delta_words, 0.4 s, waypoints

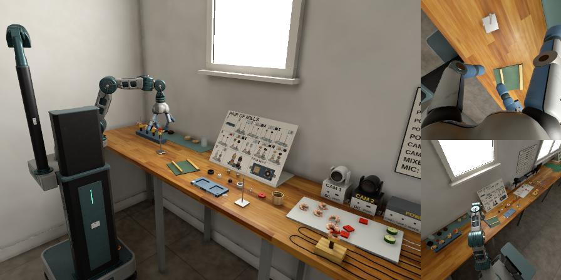R -298 480 1617, 0 100 0, 87 0 -49, 42, tips 0 -30 157, 124 0 139, 0 31 157, -124 0 138. Base. Camera 1558, 1 33 94, 100 -2 0

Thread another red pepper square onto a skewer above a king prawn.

R right 1 near 1 tipaway 0 open 1t500500500i500500500m500501500r500500500 B411499516
